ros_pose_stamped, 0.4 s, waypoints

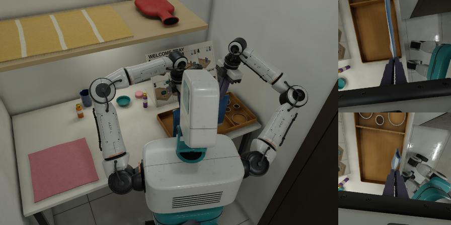R 426 -222 251, -4 14 -99, -96 -29 0, 4. L 371 -37 252, 5 -16 -99, -96 -30 0, 5. Base. Camera -515 192 1085, 71 -13 -69, -15 -99 3
right_pose: {position: {x: 0.4265, y: -0.2219, z: 0.2505}, orientation: {x: -0.800, y: 0.595, z: 0.058, w: 0.045}}
right_gripper: {position: 0.0038}
left_pose: {position: {x: 0.3709, y: -0.0369, z: 0.2520}, orientation: {x: 0.802, y: -0.591, z: 0.066, w: 0.050}}
left_gripper: {position: 0.0046}
base: {forward: 0.0000, left: 0.0000, turn_left: 0.000}

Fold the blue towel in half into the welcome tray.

right_pose: {position: {x: 0.4289, y: -0.2709, z: 0.2505}, orientation: {x: -0.802, y: 0.593, z: 0.057, w: 0.043}}
right_gripper: {position: 0.0000}
left_pose: {position: {x: 0.3753, y: -0.0861, z: 0.2520}, orientation: {x: 0.802, y: -0.592, z: 0.068, w: 0.049}}
left_gripper: {position: 0.0058}
base: {forward: -0.0005, left: 0.0001, turn_left: 0.000}
